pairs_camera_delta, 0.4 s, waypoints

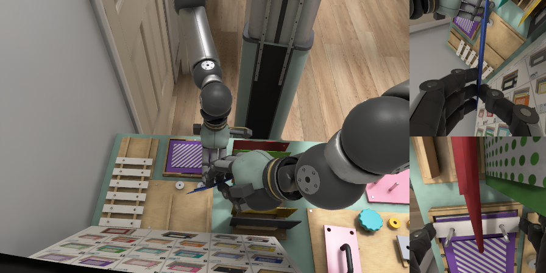R 29 52 882, 1 59 81, -6 81 -59, 104, tips 0 -63 145, 23 77 145, 0 59 147, -23 87 141. L 33 84 548, -48 17 86, 31 95 -2, 0, tips 0 8 144, 23 -6 146, 0 -6 146, -23 -6 146. Base. Camera 783, -2 -58 -82

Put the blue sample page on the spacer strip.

R: position x=+0 y=+0 z=+0 grip=+20 thumb thumb_x=+0 thumb_y=-12 thumb_z=+0 index index_x=+0 index_y=-3 index_z=+1 middle middle_x=+0 middle_y=+10 middle_z=+0 ring ring_x=+0 ring_y=-10 ring_z=+5 | L: position x=+0 y=+0 z=+0 thumb thumb_x=+0 thumb_y=-14 thumb_z=-7 index index_x=+0 index_y=+8 index_z=-3 middle middle_x=+0 middle_y=+9 middle_z=-4 ring ring_x=+0 ring_y=+7 ring_z=-3 | base forward=+0 left=+0 turn_left=+0.0
